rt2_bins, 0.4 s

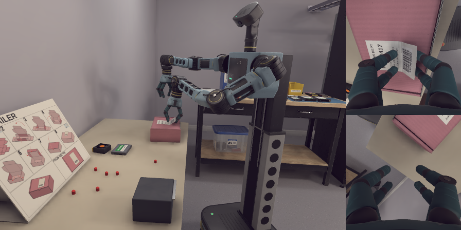R 444 -299 202, 0 0 -100, 93 38 0, 46, tips 18 -31 131, 19 31 131, -19 31 131, -19 -31 131. L 448 -102 95, 16 -4 -99, -96 23 -16, 28, tips 18 25 131, 19 -19 131, -19 -19 131, -19 26 131. Base. Camera 736 1171 464, -22 -94 -25, -98 22 3

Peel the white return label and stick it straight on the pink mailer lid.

0 128 128 128 128 128 128 151 128 128 128 128 128 128 128 128 128 128 128 128 129 128 125 136 164 129 152 128 133 127 128 122 127 128 123 128 128 134 127 128 128 128
